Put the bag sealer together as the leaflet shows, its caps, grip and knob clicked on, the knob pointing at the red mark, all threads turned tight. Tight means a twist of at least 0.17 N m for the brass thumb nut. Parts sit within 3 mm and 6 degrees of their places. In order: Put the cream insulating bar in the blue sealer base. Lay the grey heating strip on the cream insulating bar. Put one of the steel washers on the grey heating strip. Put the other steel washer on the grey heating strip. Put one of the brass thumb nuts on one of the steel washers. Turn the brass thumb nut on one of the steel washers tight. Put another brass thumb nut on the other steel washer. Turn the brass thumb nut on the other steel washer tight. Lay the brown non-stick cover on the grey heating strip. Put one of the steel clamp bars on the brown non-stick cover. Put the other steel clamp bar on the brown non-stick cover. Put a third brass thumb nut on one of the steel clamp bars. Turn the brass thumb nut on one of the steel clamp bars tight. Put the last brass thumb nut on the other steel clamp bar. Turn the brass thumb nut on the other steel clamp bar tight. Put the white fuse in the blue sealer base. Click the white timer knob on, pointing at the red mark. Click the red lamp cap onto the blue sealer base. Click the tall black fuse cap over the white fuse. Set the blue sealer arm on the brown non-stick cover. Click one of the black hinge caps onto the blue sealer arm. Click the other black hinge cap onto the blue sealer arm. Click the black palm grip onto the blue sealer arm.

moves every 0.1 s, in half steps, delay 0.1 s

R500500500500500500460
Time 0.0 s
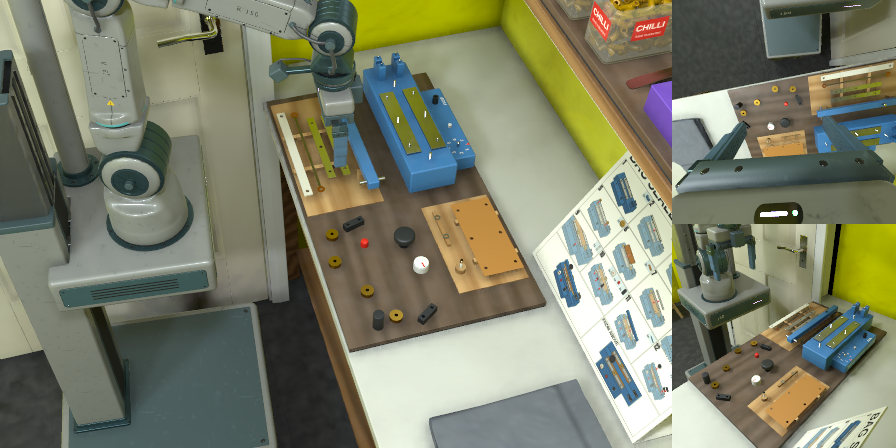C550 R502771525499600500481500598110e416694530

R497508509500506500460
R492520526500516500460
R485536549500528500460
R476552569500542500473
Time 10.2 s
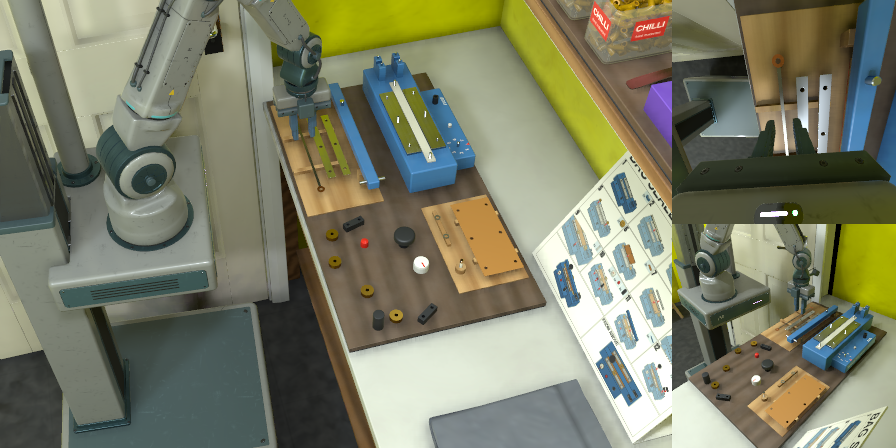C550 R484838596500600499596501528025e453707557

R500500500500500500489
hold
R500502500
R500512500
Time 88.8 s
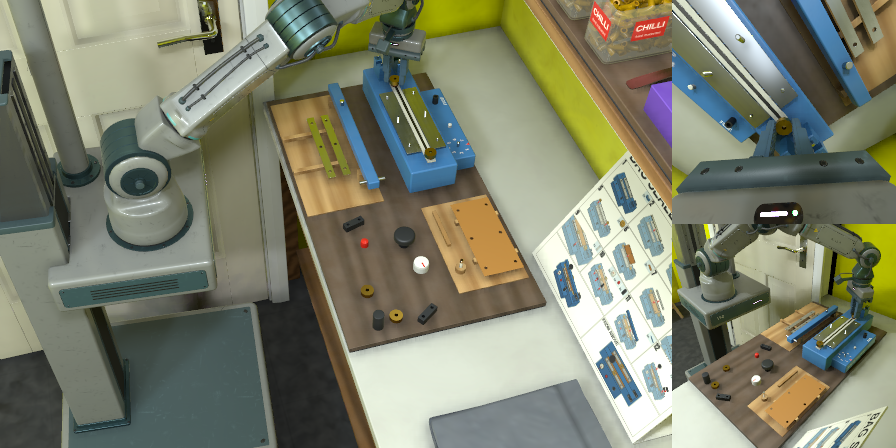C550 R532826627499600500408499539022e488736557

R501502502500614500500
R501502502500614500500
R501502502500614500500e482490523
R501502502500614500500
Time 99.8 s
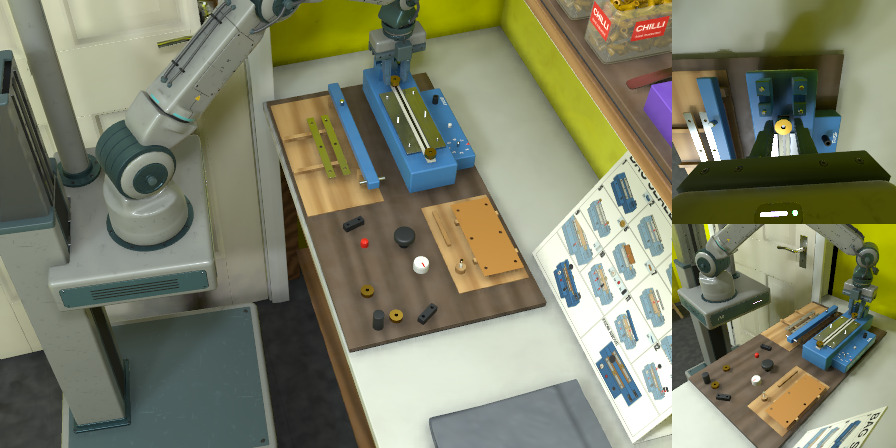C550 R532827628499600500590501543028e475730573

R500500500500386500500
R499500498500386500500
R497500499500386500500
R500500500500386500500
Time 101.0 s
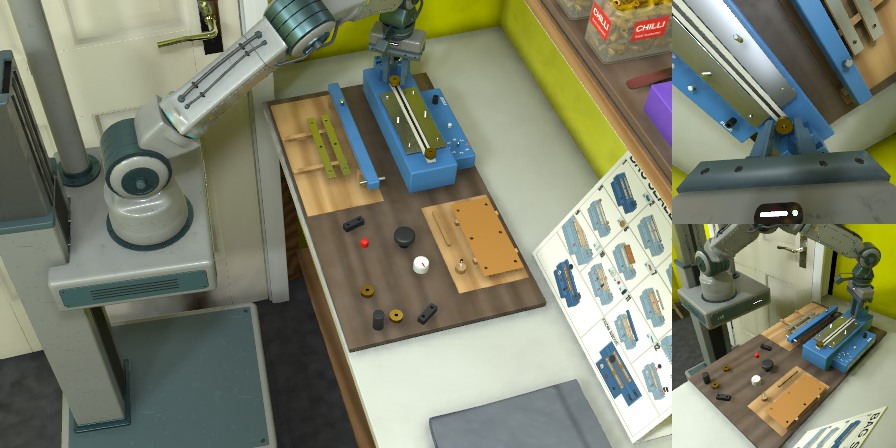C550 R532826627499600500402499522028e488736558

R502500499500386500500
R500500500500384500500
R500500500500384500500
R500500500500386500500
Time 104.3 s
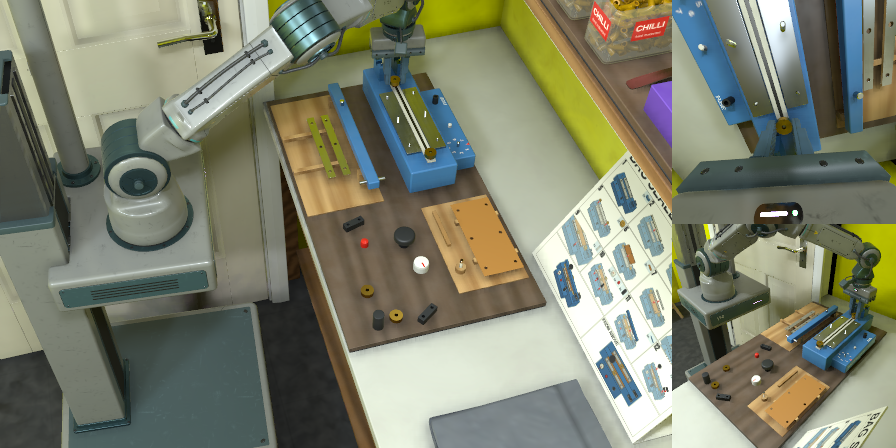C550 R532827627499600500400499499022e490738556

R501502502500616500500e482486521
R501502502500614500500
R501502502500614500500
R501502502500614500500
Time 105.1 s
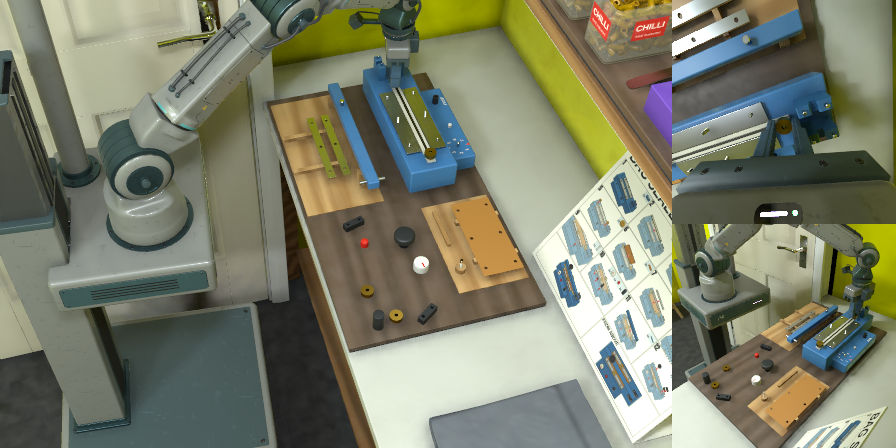C550 R532827627499600500508500600022e481732565

R501502502500614500500
R501502502500614500500
R500502500500614500500
R500502500500616500500
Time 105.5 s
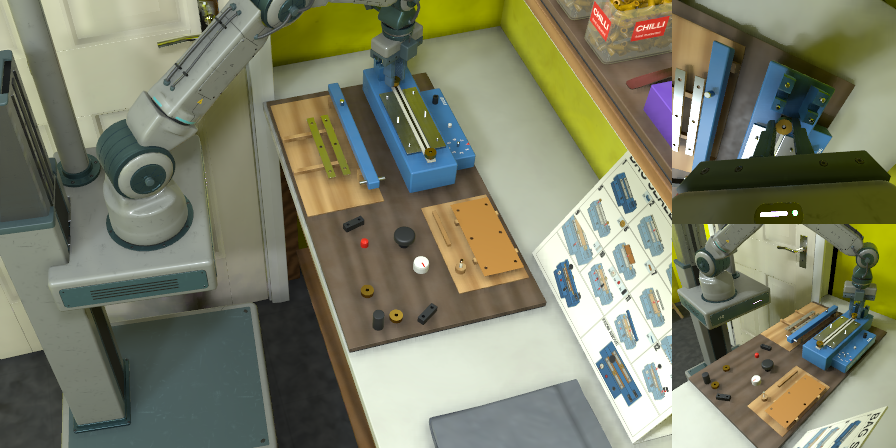C550 R532827627499600500578500562022e477730570

R502500499500616500500
R502500499500614500500e484500522
R502500499500614500500
R502500499500604500500
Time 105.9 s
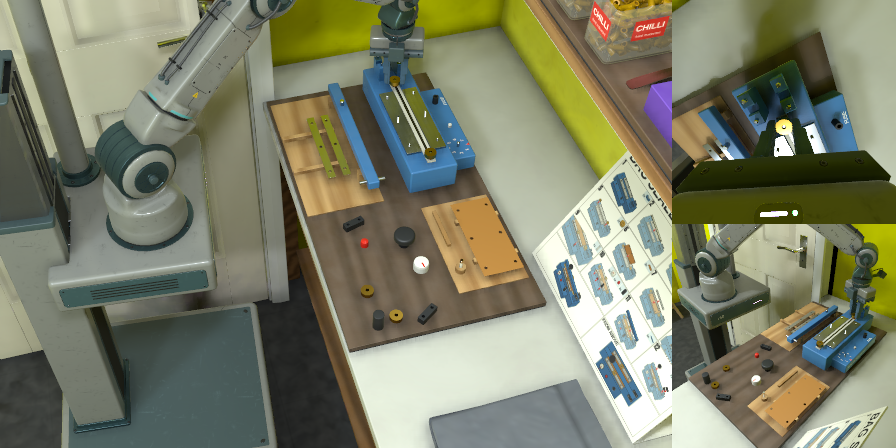C550 R532827627499600500599501484022e472729575

R500500500500584500500
R500500500500554500500
R500500500500524500500
hold
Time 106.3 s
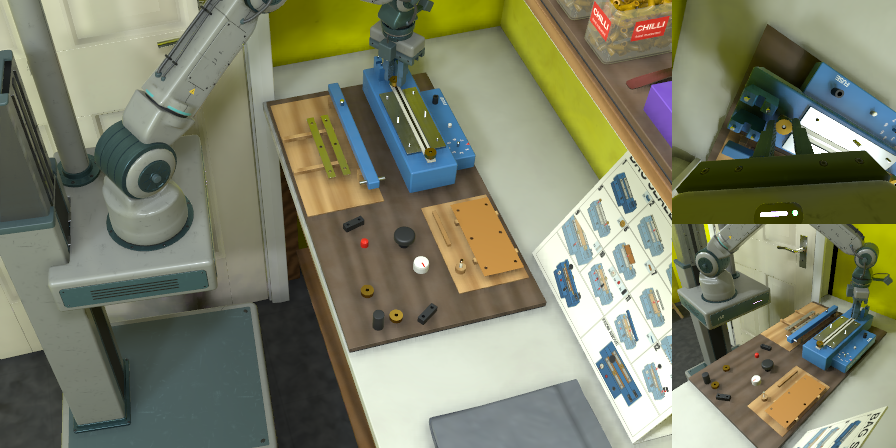C550 R532827627500600500578501437022e469729579

hold
R500500500500500500510
R500500500500500500506
hold
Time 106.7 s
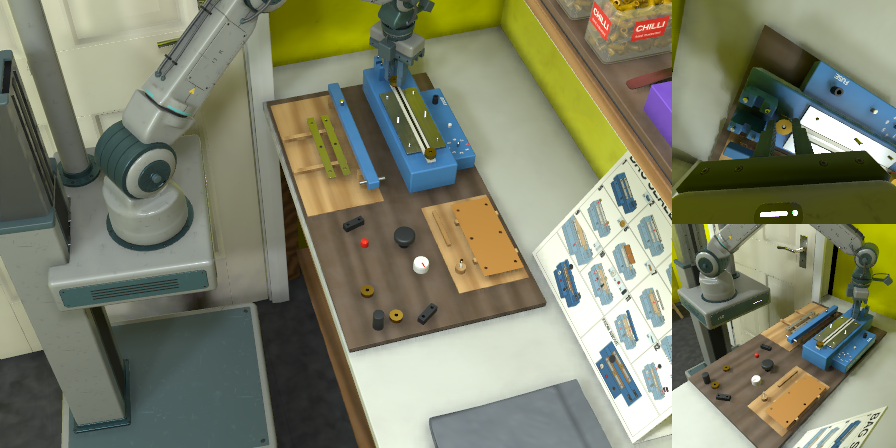C550 R532827627500600500577501436032e469729579

hold
R500500500500494500500
R500500500500466500500
R500500500500432500500
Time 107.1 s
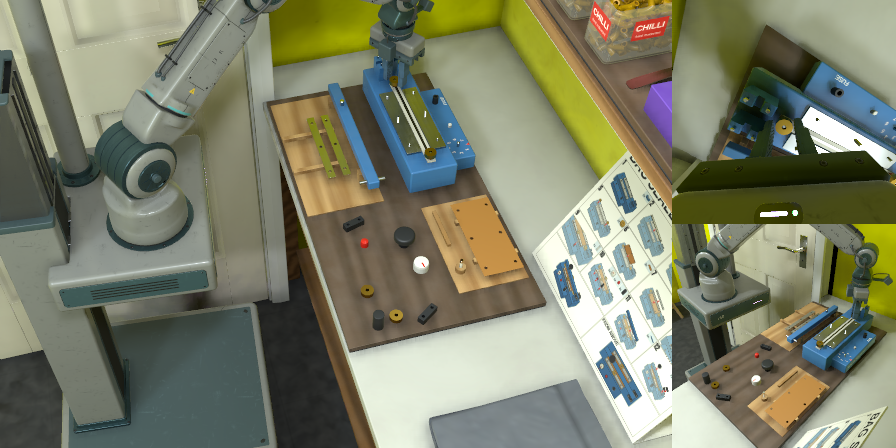C550 R532827628500600500579501439028e469729579

R501500497500406500500
R500500500500392500500
R500500500500386500500e524502471
R500500500500384500500
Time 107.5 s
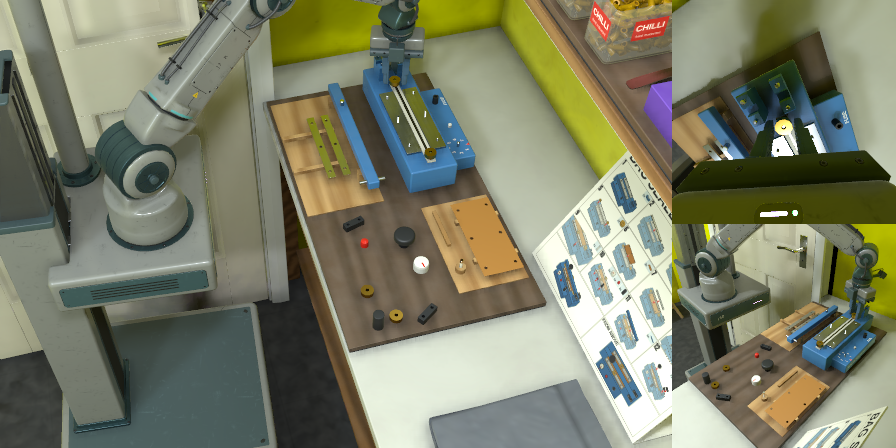C550 R532827628499600500600501504028e472729576

R499500498500384500500
R500500500500384500500
R500500500500384500500
R500500500500386500500
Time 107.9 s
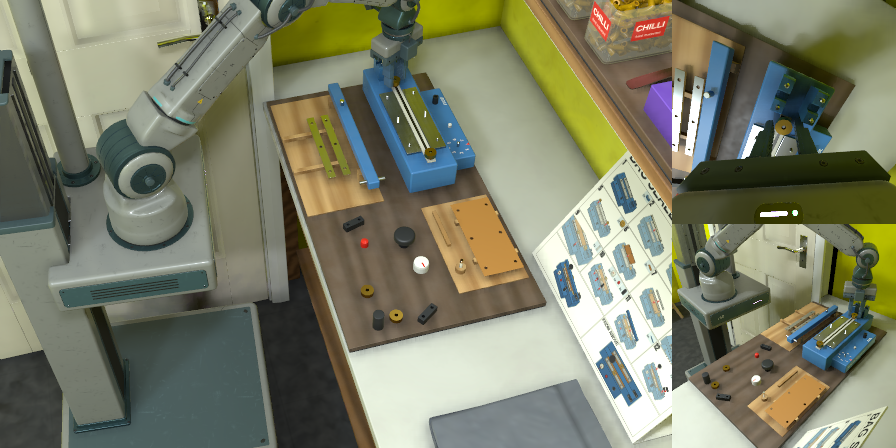C550 R532827628499600500564500577028e477730570

R498500501500386500500e525510473
R500500500500384500500
R501500497500384500500
R500500500500386500500
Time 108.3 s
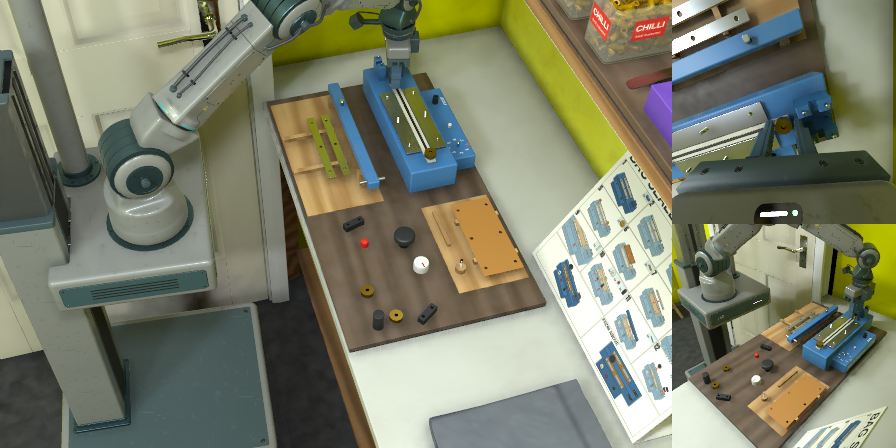C550 R532827627499600500486500599028e481732565

R498500501500386500500
R500500500500384500500
R500500500500384500500e524518475
R502500499500384500500
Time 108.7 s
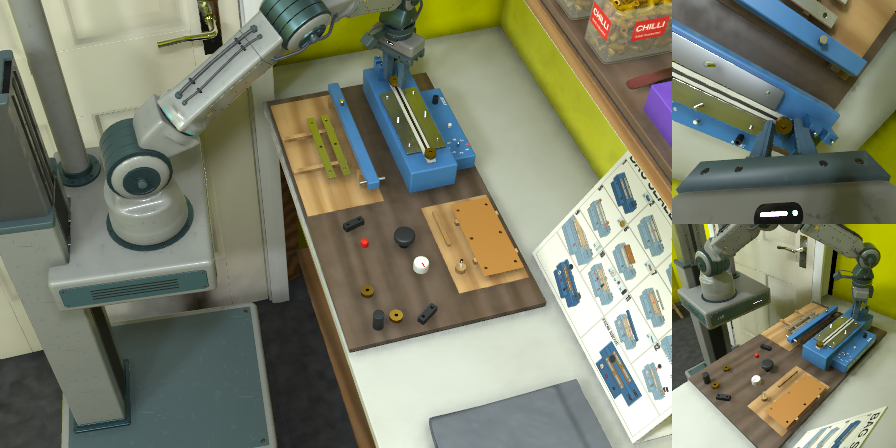C550 R532827628499600500417499556028e485734560

R501500497500386500500
R499500498500386500500
R500500500500384500500
R500500500500388500500e522524478
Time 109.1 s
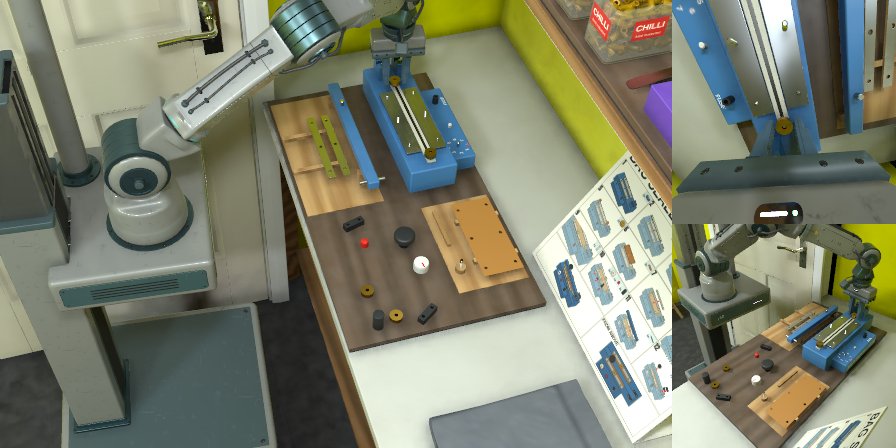C550 R532827627499600500403499477028e490738556

R500500500500406500500
R500500500500428500500
R500500500500460500500
hold
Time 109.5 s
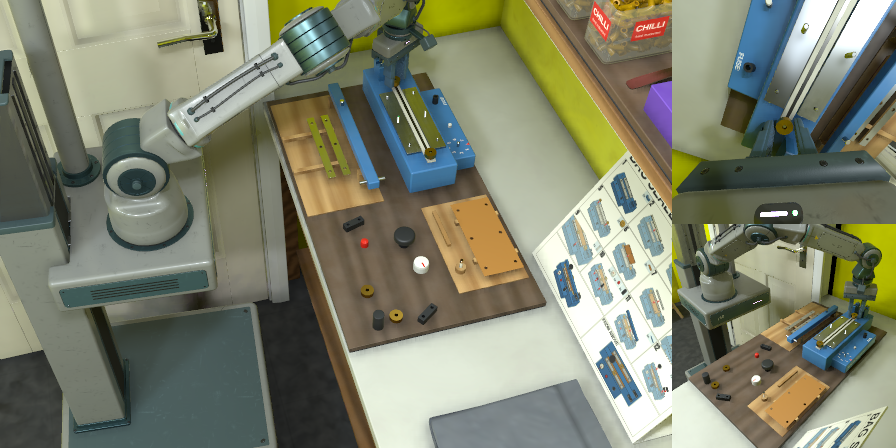C550 R532827627499600500434499425028e494742552

R500500500
hold
R500500500500500500472
hold
hold
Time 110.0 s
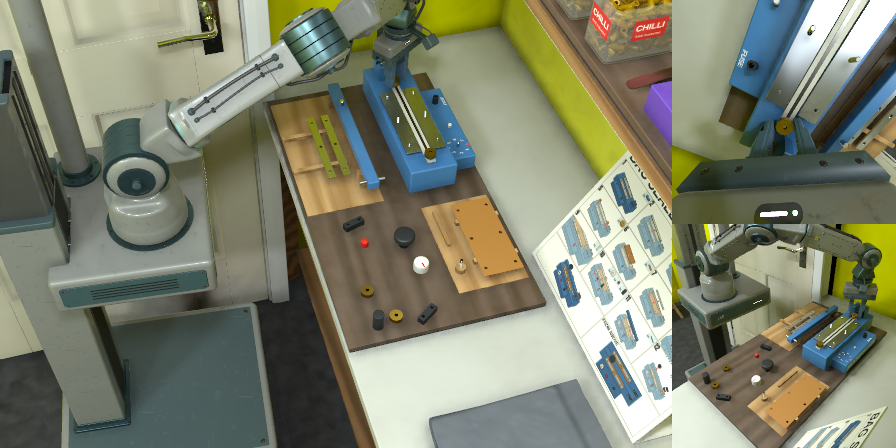C550 R533827627499600500436499423026e494742552

hold
R501500502502506499500
R501500502502534499500
R501500502499566498500
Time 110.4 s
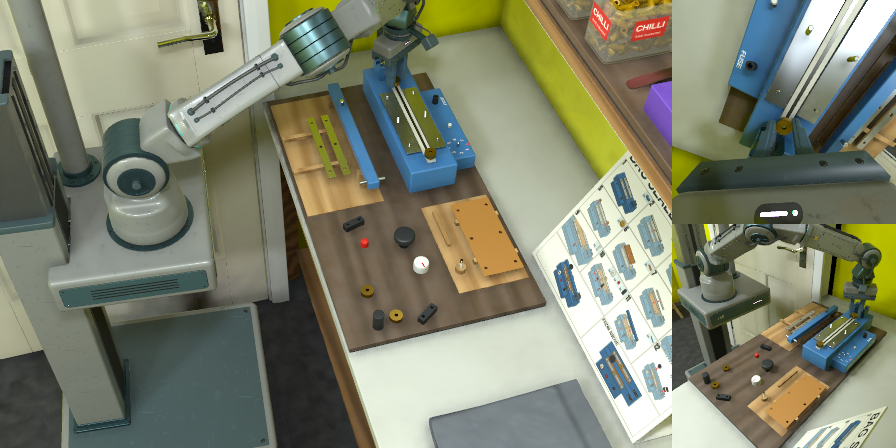C550 R532827627499600500433499426022e494742552

R501500502499590498500
R501500502500604500500
R501500502500610500500e484484516
R501500502500612500500
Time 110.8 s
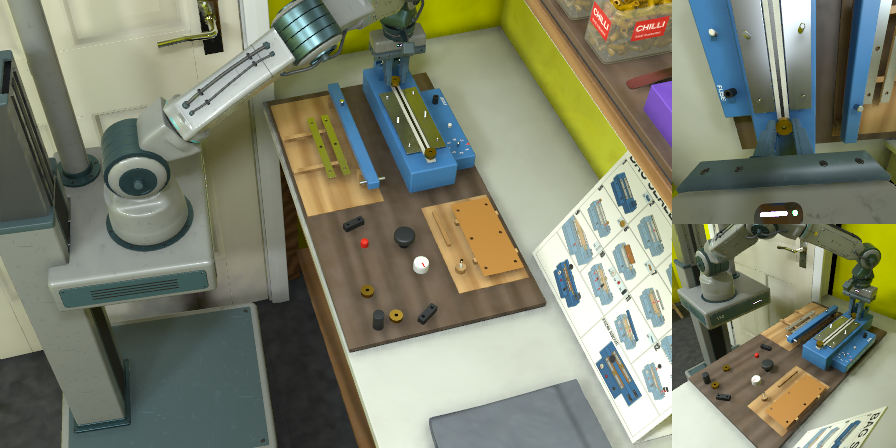C550 R532827627499600500402499482022e491739555

R501500502500612500500
R501500502500612500500
R501500502499612498500
R501500502499612498500
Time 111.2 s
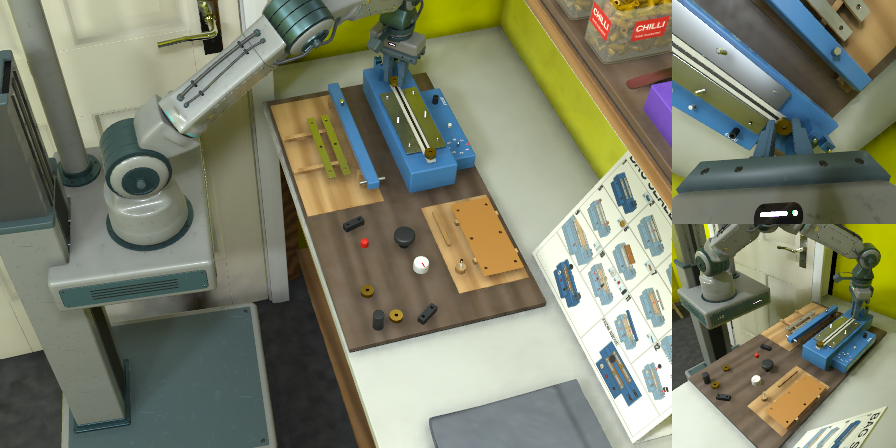C550 R532827627499600500419499558022e487735559

R501500502500612500500e481488519
R501500502500612500500
R501500502500612500500
R501500502499612498500
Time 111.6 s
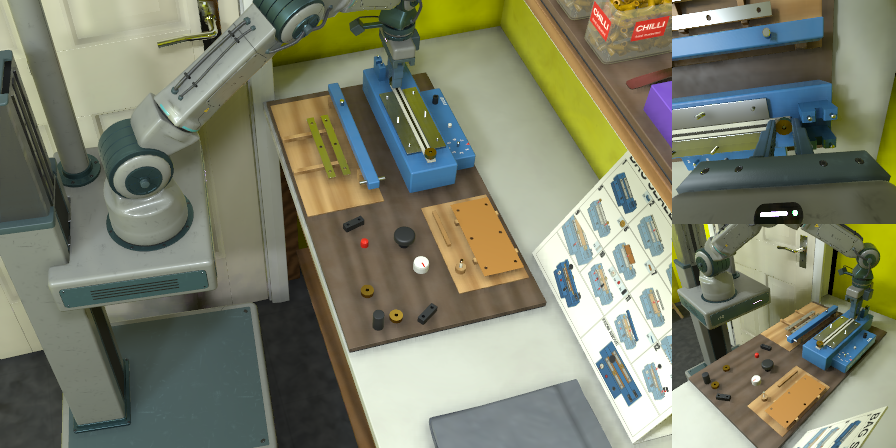C550 R532827627499600500485500599022e483733564

R501500502499610498500
R501500502500610500500
R501500502500612500500e483494518
R500500500500608500500
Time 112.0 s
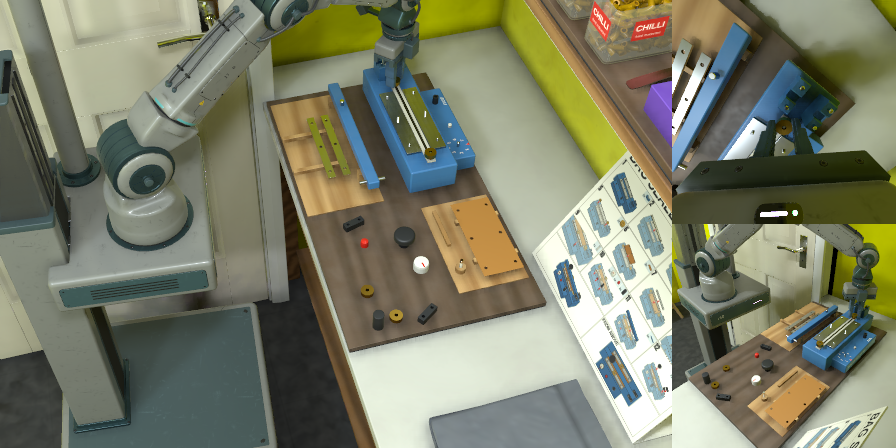C550 R532827627499600500560501580022e478731569

R502500499500590500500
R500500500500568500500
R500500500500540500500
hold
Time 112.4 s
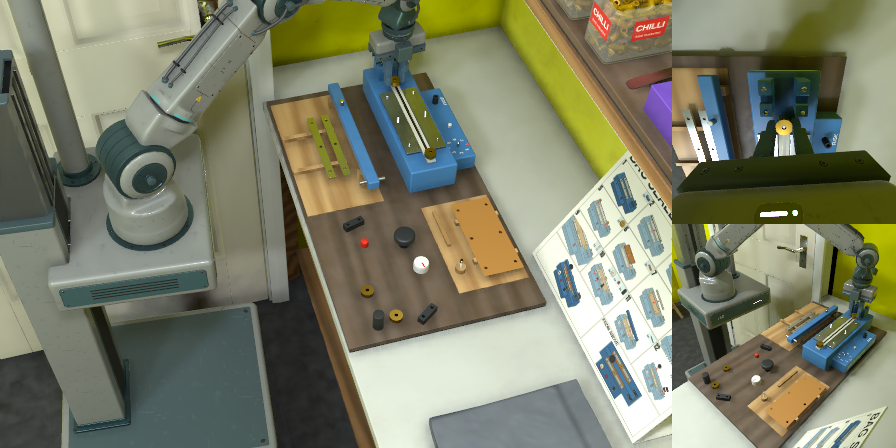C550 R532827628499600500594501533022e475730573

hold
hold
R500500500500510500500
R500500500500518500500
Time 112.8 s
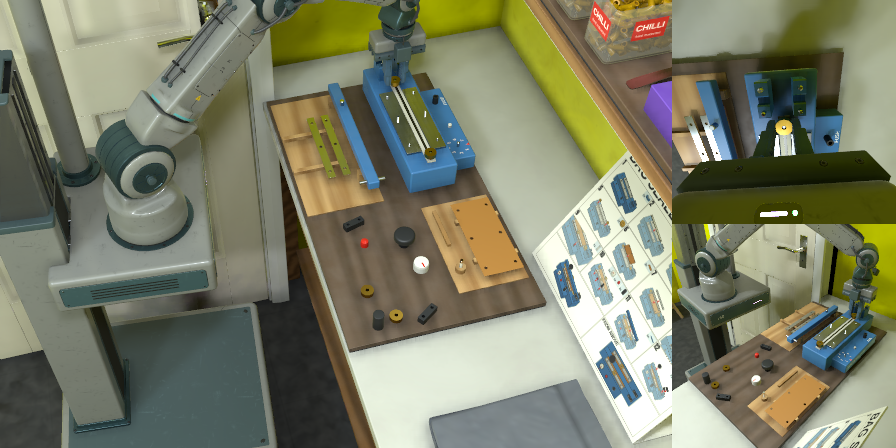C550 R532827628499600500595501530022e475730573

R500500500500522500500
R500500500500520500500
R500500500500514500500
hold
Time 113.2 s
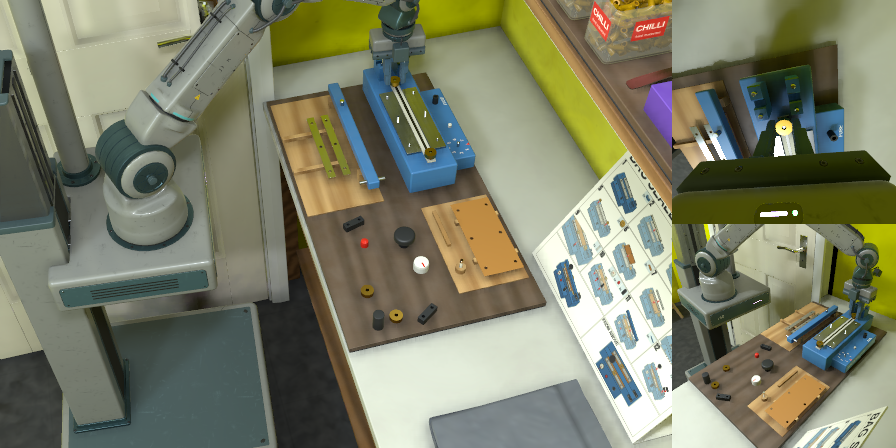C550 R532827628499600500598501519022e474730574

hold
R500500500500502500510
R500500500500502500506
hold
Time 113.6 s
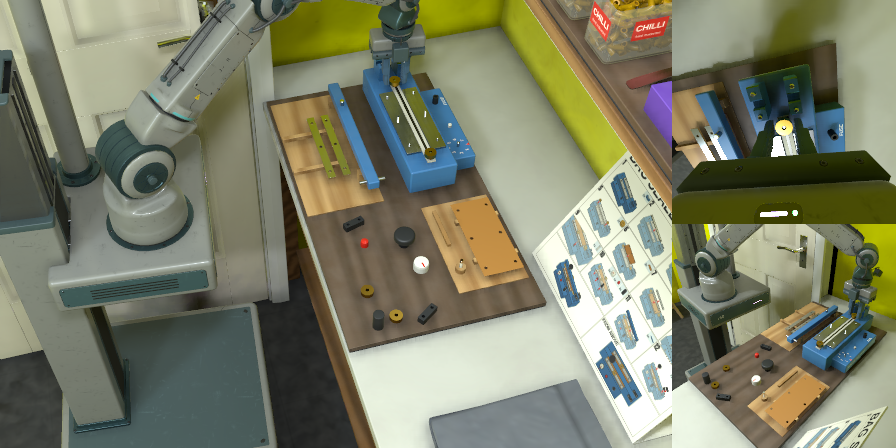C550 R532827628499600500599501516032e474730574

hold
hold
hold
R499480498500500500540
R503460495500500500540
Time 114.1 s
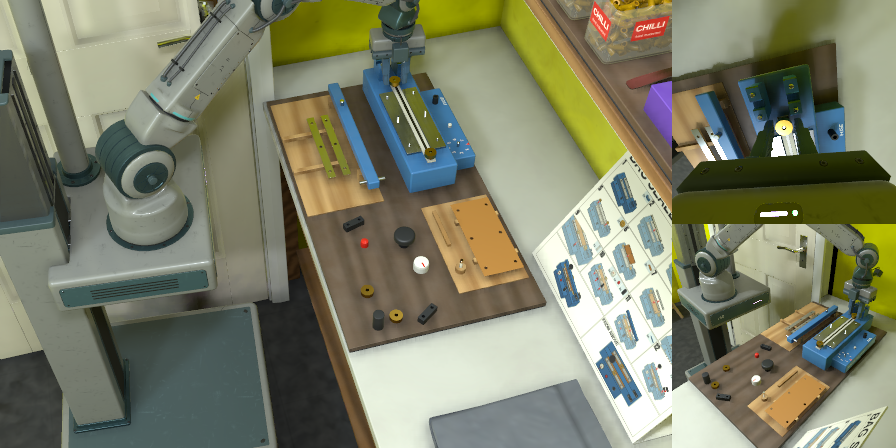C550 R532827628499600500599501516033e474730574

R510444478500500500540
R519446454500498500524
R531464427
R540484409500496500500
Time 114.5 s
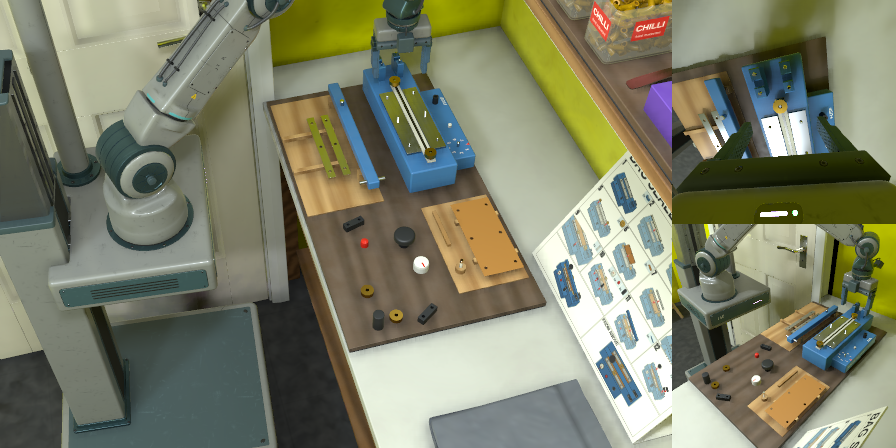C550 R535816621499600500599501517092e472725570

R544498402
R544502402500496500500
R544502402e519496450
R544504402500496500500
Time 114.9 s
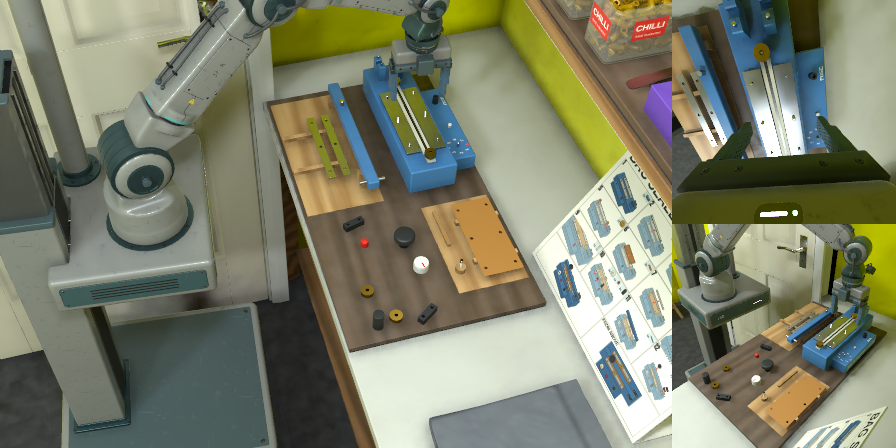C550 R544816601499600501598501519092e474722561

R543506400500496500500
R542508402500496500500
R542510402500496500500
R544514403
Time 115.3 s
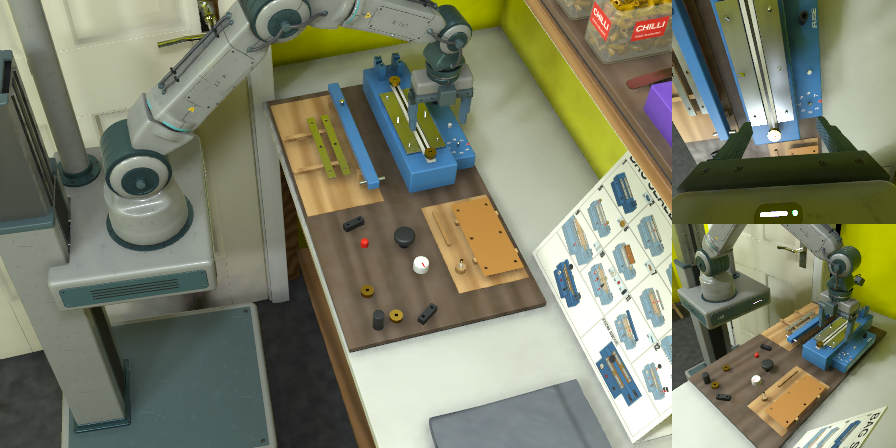C550 R553817581499600501598501522092e478722551

R542522404497498499500
R541532407498496501500
R540538409500496500500
R540544409500496500500
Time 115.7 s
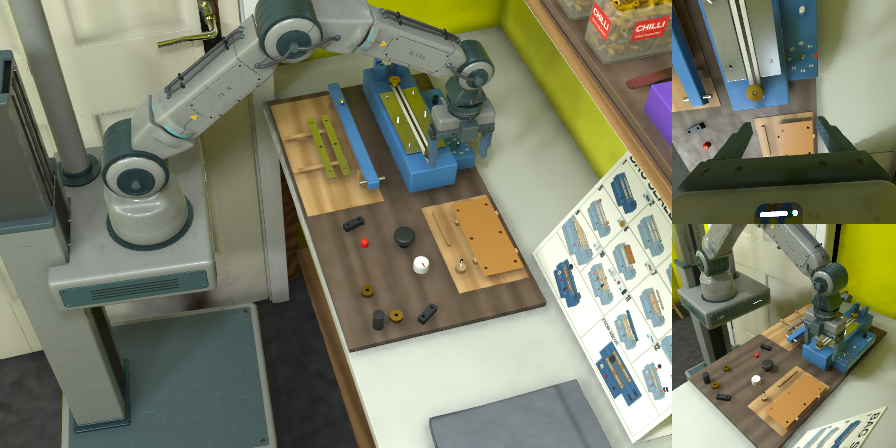C550 R562822561499600500597501524092e484726543

R538546412e533536453
R537548414500496500500
R536548417
R533546426499498498500
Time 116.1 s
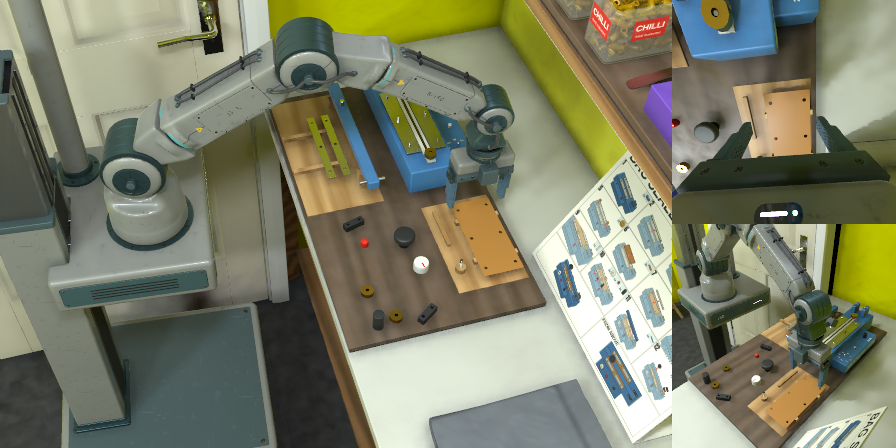C550 R571832543499600501596501527092e491734533

R524536446499498498500
R515526468
R506512485
hold
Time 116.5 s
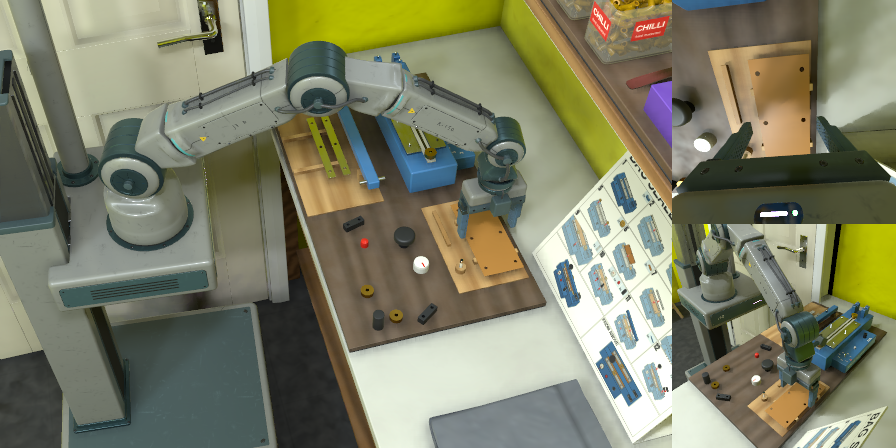C550 R575839533499600501596500528092e496741528

R500498500
hold
hold
hold
R500510500
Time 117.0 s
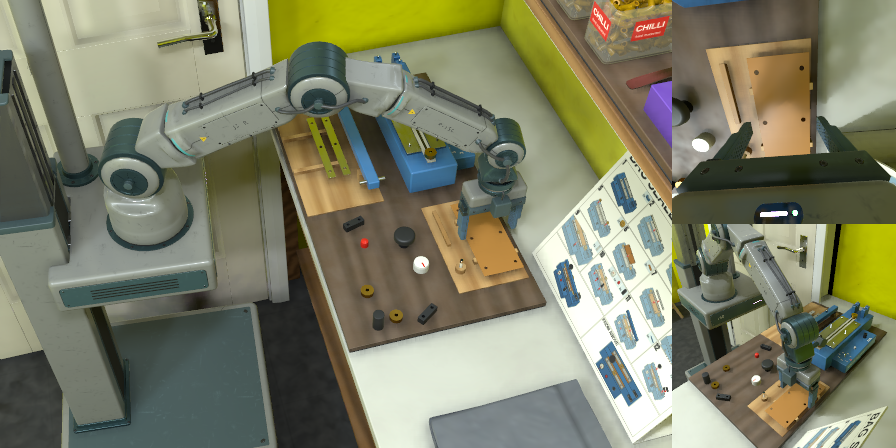C550 R575839533500600500596500528092e496742527

R500520500
R500522500
R500514500
hold
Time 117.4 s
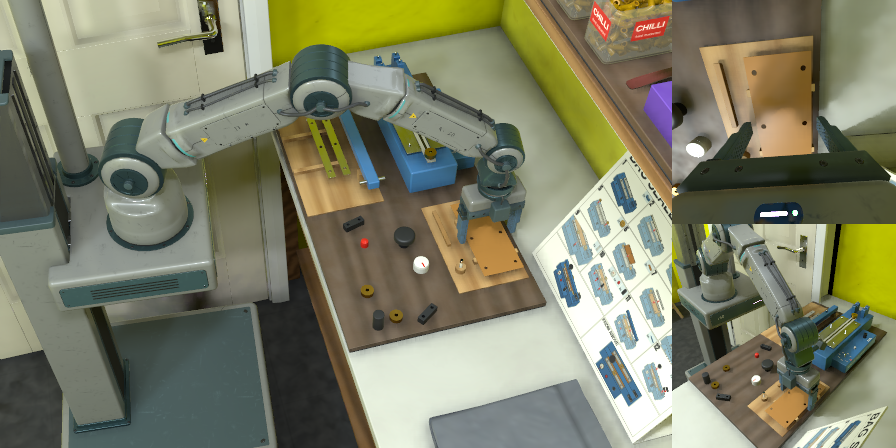C550 R575843533500600500596500528092e497743528

R500502500
hold
hold
R500500500500500500460
R500500500500500500460
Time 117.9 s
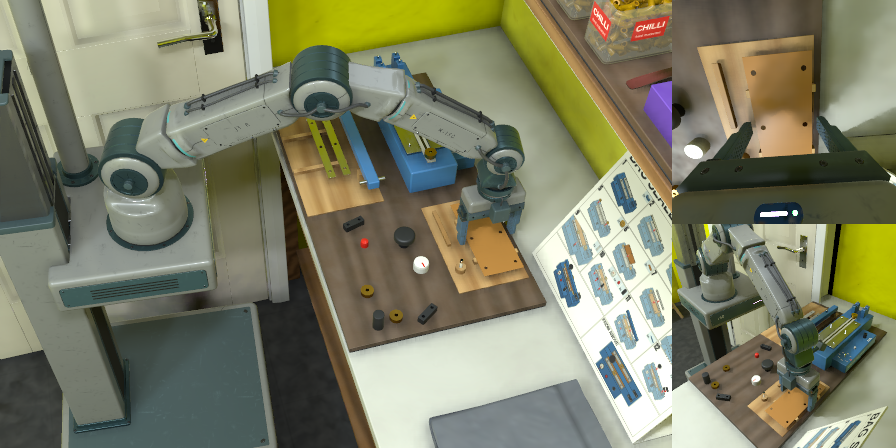C550 R575843533500600500596500528092e497743528

R500500500500500500460
R500500500500500500490
R500500500500500500490
R500500500500500500490
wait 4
R496478506
R492456515
R483432533
